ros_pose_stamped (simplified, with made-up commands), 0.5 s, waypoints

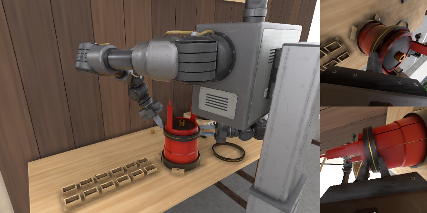R 270 -106 177, 71 70 1, 0 1 -100, 27. L 415 33 201, -38 -37 -85, -60 -59 53, 0. Base. Camera -227 657 631, 68 -65 -35, -69 -72 0
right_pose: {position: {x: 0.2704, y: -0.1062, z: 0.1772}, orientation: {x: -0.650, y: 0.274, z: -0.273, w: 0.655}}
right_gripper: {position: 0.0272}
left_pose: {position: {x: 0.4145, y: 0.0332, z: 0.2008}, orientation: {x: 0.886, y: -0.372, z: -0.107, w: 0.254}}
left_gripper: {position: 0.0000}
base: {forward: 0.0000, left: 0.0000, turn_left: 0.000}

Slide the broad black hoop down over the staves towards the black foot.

right_pose: {position: {x: 0.2704, y: -0.1068, z: 0.1297}, orientation: {x: -0.653, y: 0.274, z: -0.273, w: 0.652}}
right_gripper: {position: 0.0009}
left_pose: {position: {x: 0.4149, y: 0.0334, z: 0.1531}, orientation: {x: 0.887, y: -0.372, z: -0.107, w: 0.253}}
left_gripper: {position: 0.0004}
base: {forward: 0.0001, left: 0.0000, turn_left: 0.000}
